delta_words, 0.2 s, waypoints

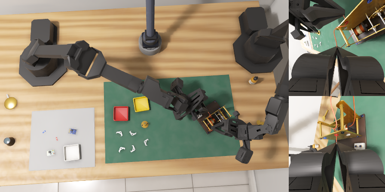R 233 993 221, 78 63 -3, -58 70 -41, 0. L 252 962 143, -67 74 10, 73 68 -8, 0. Camera 1071, 0 96 27, 100 0 0

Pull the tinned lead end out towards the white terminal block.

R right 0 tipaway 0 open 1 L left 10 down 6 away 2 tipnear 1 cw 8 tipleft 4
